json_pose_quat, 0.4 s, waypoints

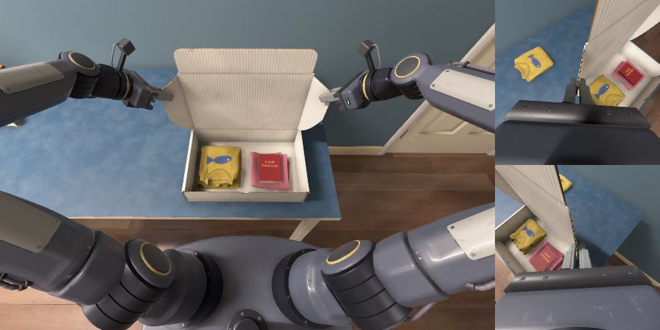R 526 -219 268, 50 50 -71, 71 -70 0, 6. L 530 224 268, 49 -51 -70, -72 -69 0, 6. Base. Head 0 60. Camera 39 0 737, 50 0 -87, 0 -100 0
{"right": {"position": [0.526, -0.219, 0.268], "rotation": [0.147, -0.851, -0.359, -0.354], "gripper": 0.006}, "left": {"position": [0.530, 0.224, 0.268], "rotation": [0.151, 0.848, -0.364, 0.355], "gripper": 0.006}, "base": [0.000, 0.000, 0.000], "head": [-0.001, 1.051]}

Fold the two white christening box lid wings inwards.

{"right": {"position": [0.519, -0.208, 0.268], "rotation": [0.106, -0.887, -0.259, -0.368], "gripper": 0.008}, "left": {"position": [0.523, 0.213, 0.268], "rotation": [0.111, 0.883, -0.268, 0.369], "gripper": 0.003}}
